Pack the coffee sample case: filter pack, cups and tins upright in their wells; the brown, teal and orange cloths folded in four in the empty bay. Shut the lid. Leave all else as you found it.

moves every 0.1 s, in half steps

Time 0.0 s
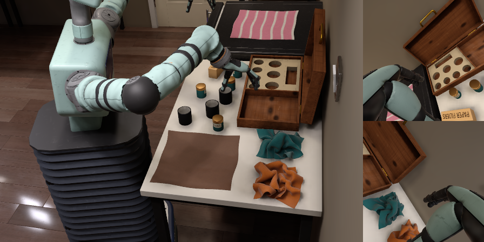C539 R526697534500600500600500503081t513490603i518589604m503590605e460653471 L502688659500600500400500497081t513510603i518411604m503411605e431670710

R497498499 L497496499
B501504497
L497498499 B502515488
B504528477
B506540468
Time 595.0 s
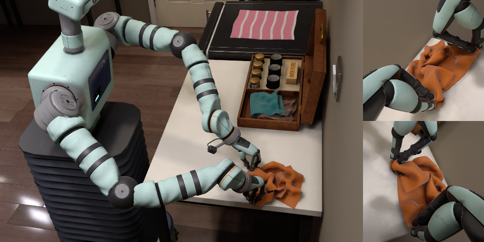C539 R532769484503600501589497545000t509524604i516532601m503535604e438725461 L532764514510599497406510531000t512468606i518458606m503458605e484684584

Rt505519495
Rt504516496i500497499
Rt504510498i500499500m500499499
Rt503508498i501500500
Ri501500500
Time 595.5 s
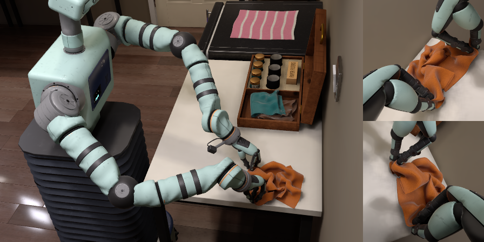C539 R532768485503600501589496545000t510527604i517534603m503537604e438725461 L532764514510599497406510531000t512468606i518458606m503458605e484684584

Rt503508498m501498499
hold
hold
R497490504 L496492506
R497480504 L496486509
R495468503 L495478512
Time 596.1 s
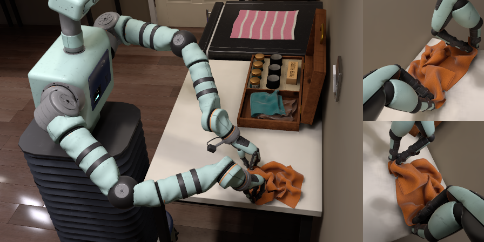C539 R532767485503600501590496544000t510527604i517535603m504537605e438724460 L532763514510599497406510531000t512468606i518458606m503458605e484683585

R495460503500502500500 L495470516501500502500
R495456503 L491468518
R492454502500502500500 L492466520501500502500
R493454504 L490464521
R493454504 L490462521499502503500e504464516
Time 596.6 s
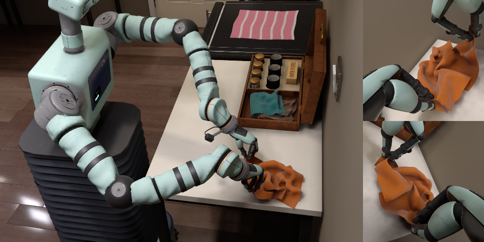C539 R530755485503600501590496543000t510527604i517535603m504537605e438720457 L530754519509600497406509532000t512468606i518458606m503458605e486674590

R492456502500498500500 L489462523502502504500e504466521
R492458502 L488460524502502504500e504468521
R493460504500498500500 L488462524
R493460504500496500500 L488462524501502502500
R491460505 L487460522502504504500
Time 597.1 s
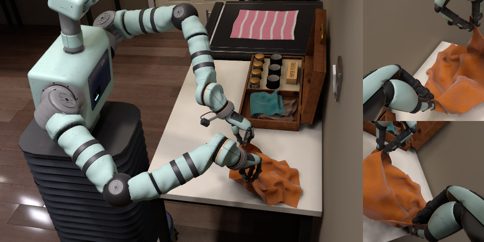C539 R529745485504600501589496545000t510527604i517535603m504537605e438715454 L527745525507600497406507534000t511468606i518458606m503458605e487663596

R491460505501498502500 L487460522
R491460505 L486460521
R491460505498498501500 L483462520502500504500
R490460507498498501500 L481462519
R491460509499498503500 L481460516502500504500
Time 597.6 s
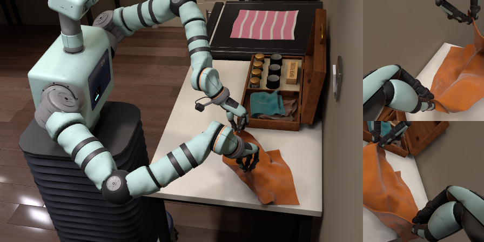C539 R527735486503600501589497546000t510527604i517535603m504537605e438710452 L524735529504600498406505535000t511468606i518458606m503458605e486654603

R491460509 L481460516
R491460509498498501500 L480460517502500504500
R491460509 L480462517
R491460509501498502500 L481462516501500502500
R489460510501498502500 L481460516500500504500
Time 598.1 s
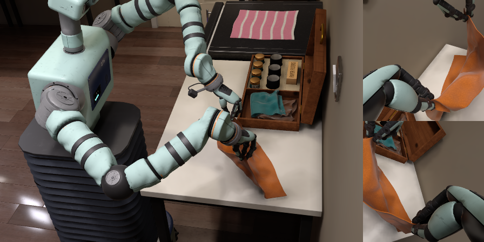C539 R525724488501600501588499548000t510527604i517535603m504537605e440704451 L519724534502600499406502535000t511468606i518458606m503458605e484646608

R489460510499498503500 L479460515e487472514
R489460510 L476462515501500502500
R489462510498496501500 L476462515
R488462513 L475462513501498502500
R488464513500496500500 L475464513501496502500
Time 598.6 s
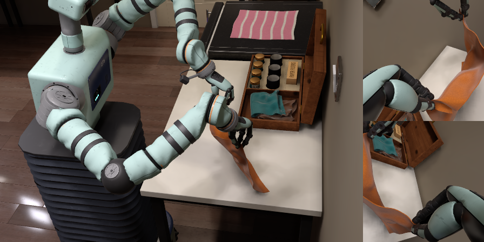C539 R522714490500600500587500550000t510527604i517535603m504537605e441698450 L513714537500600500406500534000t511468606i518458606m503458605e479638613

R488464513500494500500 L474464511500496500500
R488462513500494500500 L473464509500496500500
R488462513500496500500 L472464512501496502500
R488464513500496500500 L472462512501496502500
R489464514500496500500 L472464512500496500500
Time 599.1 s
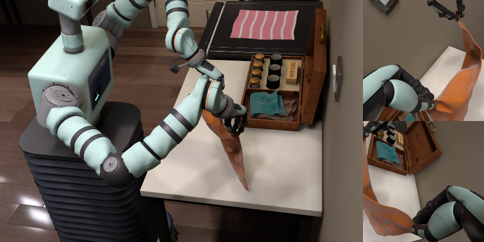C539 R519705493500600500584500554000t510527604i517535603m504537605e442692450 L506705540500600500405500531000t511468606i518458606m503458606e474630616

R488464513500496500500 L474464511500496500500
R488464513500494500500 L474464511500496500500
R488466513 L475466508500496500500
R492474511500498500500 L481476507
R495482507500498500500 L488482506
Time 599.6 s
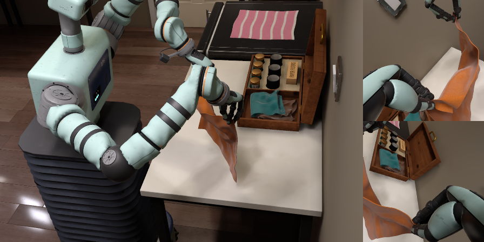C539 R517696496500600500582500557000t510527604i517535603m504537605e443687450 L499696542500600499404500528000t511468606i518458606m503458606e469625618

R496490505 L493490504501498502500
hold
R498496501
hold
L497496504
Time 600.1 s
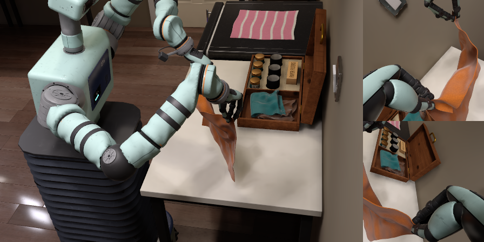C539 R517695496500600500582500558000t510527604i517535603m504537605e443686450 L499696542499600500404499527000t511468606i518458606m503458606e468624618

hold
hold
hold
hold
hold
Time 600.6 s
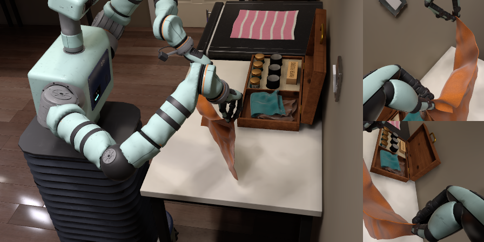C539 R517695496500600500582500558000t510527604i517535603m504537605e443686450 L499695542499600500404499527000t511468606i518458606m503458606e468624619

hold
hold
hold
hold
hold
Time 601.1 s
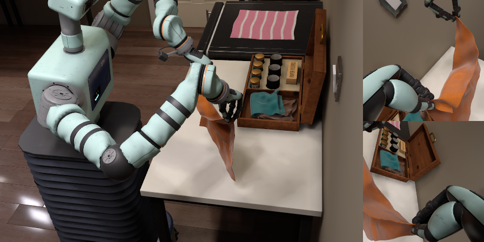C539 R517695496500600500582500558000t510527604i517535603m504537605e443686450 L499695542499600500404499527000t511468606i518458606m503458606e468624619

hold
hold
hold
hold
hold
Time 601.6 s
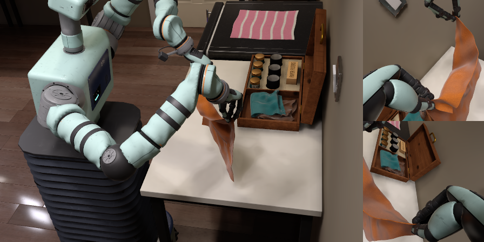C539 R517695496500600500582500558000t510527604i517535603m504537605e443686450 L499695542499600500404499527000t511468606i518458606m503458606e468624619

hold
hold
hold
hold
hold
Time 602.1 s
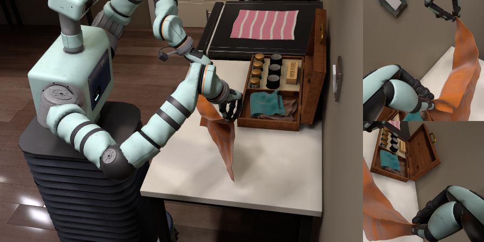C539 R517695496500600500582500558000t510527604i517535603m504537605e443686450 L499695542499600500404499527000t511468606i518458606m503458606e468624619

hold
hold
hold
hold
hold
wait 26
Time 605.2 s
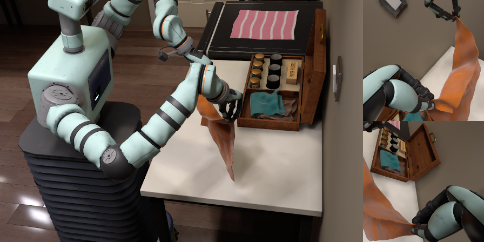C539 R517695496500600500582500558000t510527604i517535603m504537605e443686450 L499695542499600500404499527000t511468606i518458606m503458606e468624619

R497498504500498500500 L493500504
R496500505 L488504504499498498500
R491500505500496500500 L479510504499496498500
R488500504500496500500 L473514505500494500500
R488502504500496500500 L471514504500494500500
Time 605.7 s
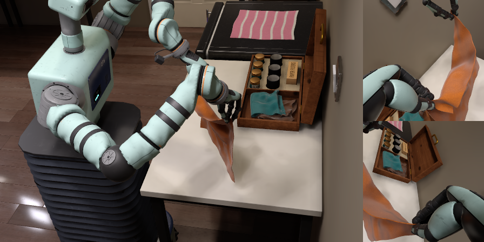C539 R515696497500600500580500560000t510527604i517535603m504537605e442687450 L495698543500600500403500524000t511468606i518458606m503458606e467623617

R489504505500494500500 L471516504500494500500
R491504505500494500500 L471516506501494502500
R491502505500494500500 L471516506501494502500
R489502505500494500500 L469516505500494500500
R489502505500494500500 L469514505500494500500
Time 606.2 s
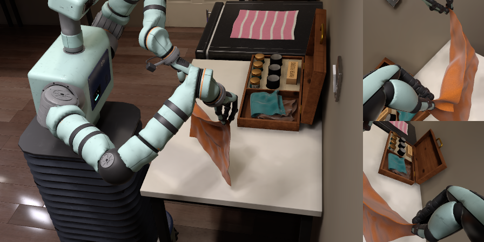C539 R513698497500600500577500564000t510527604i517535603m504537605e441688449 L487703543500600500402500518000t511468606i518458606m503458606e464621612

R489502505500494500500e502514504 L469516505500494500500
R489504505500496500500 L471516506500494500500
R491504505500496500500 L471516506500494500500
R492502506500496500500 L473514505500494500500
R492500506500496500500 L479510504
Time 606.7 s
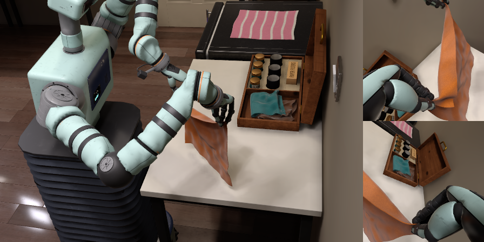C539 R511700498500600500574500568000t511527604i517535603m504537605e441691449 L479708544500600500401500513000t511468606i518458606m503458606e460619607

L487506505500498500500
R496498502 L493502504
hold
hold
hold
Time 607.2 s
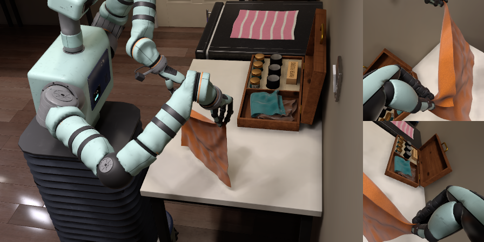C539 R510700498500600500573500568000t511527604i517535603m504537605e440691448 L478710544500600500401500512000t511468606i518458606m503458606e460619605

hold
hold
hold
hold
hold
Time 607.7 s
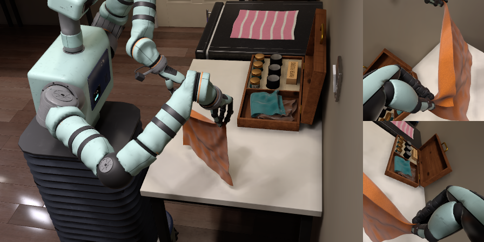C539 R510700498500600500573500568000t511527604i517535603m504537605e440691448 L478710544500600500401500512000t511468606i518458606m503458606e460619605

hold
hold
hold
hold
hold
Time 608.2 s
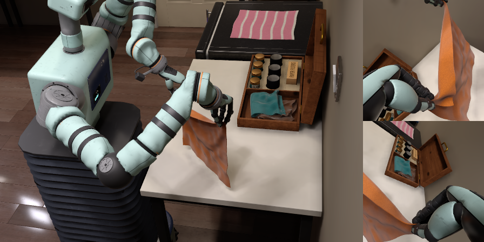C539 R510700498500600500573500568000t511527604i517535603m504537605e440691448 L478710544500600500401500512000t511468606i518458606m503458606e460619605

hold
hold
hold
R501504506 L500504504
R504512507 L504512507
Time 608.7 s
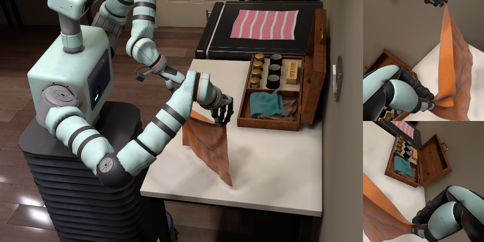C539 R511701498500600500573500568000t511527604i517535603m504537605e440692449 L478710544500600500401500512000t511468606i518458606m503458606e460619605

R510524511 L508522512
R514532513 L514530513
R515534517 L516534514
R518534518 L517534516
R522534520 L518532518500498500500
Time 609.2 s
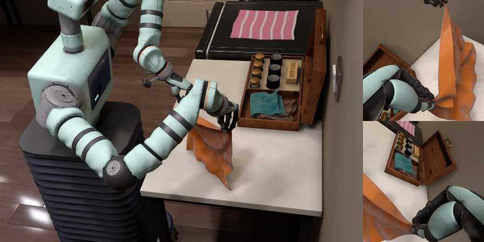C539 R515710501500600500573500568000t511527604i517535603m504537605e443697452 L482719547500600500401500512000t511468606i518458606m503458606e465624604

R522532520 L518530518
R522530520 L518530518
R522532520 L519530519
R523532519 L521528519
R524530521 L521528519500498500500
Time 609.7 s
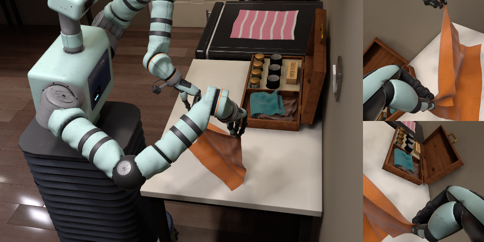C539 R522720506500600500573500568000t511527604i517535603m504537605e447703457 L488728552500600500401500511000t511468606i518458606m503458606e471630605

R525528523 L523528519
R525526523t503509498i499497499 L524524521
R528522524t503508498 L524520521
R531520525t503510497i499496498 L525520523
R532518527t503511497i500495498m500496499 L525518523499498498500
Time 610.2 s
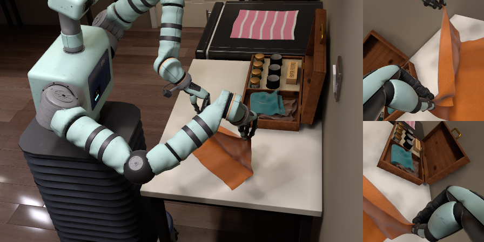C539 R531728512500600500573500569000t511527604i516535603m504537605e452706466 L496736557499600500401499510000t511468606i518458606m503458606e477636608

R530518527t503513496i500494497m500496498 L527516522
R529518526499500498500t503514495i499494497m500495497 L527518522
R531518525t503516494i499493496 L527518522e522528529
R531518525 L527516522e526538538
R531518525t503515495 L528516524e523536536
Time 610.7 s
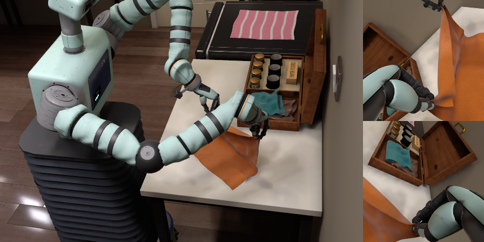C539 R540734519499600500573500569000t511529604i517536603m503537605e458706476 L504741563500600500400500509000t511468606i518458606m503458606e483643616

R531516525i499492496 L526516525e516528528
R529518526 L524518521e517532529
R529518526 L525518519500498500500e519540533
R526518520 L523518518e515538526
R504510503 L509516509
